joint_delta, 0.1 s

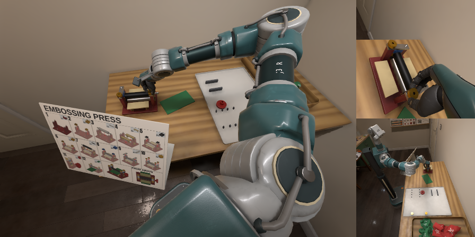R joints 105 60 -121 113 57 -47 60, 550 -203 918, 0 0 -100, 99 15 0, 16, tips 14 31 124, 25 62 125, 6 62 125, -9 40 58, -21 40 53. Torso joints 679. Base. Head -36 58. Camera 108 -46 1386, 43 -31 -85, -59 -80 0

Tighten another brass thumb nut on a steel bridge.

R476469527518432375703486t502515496i498492498m500494498r500501498l500501499 B500500500
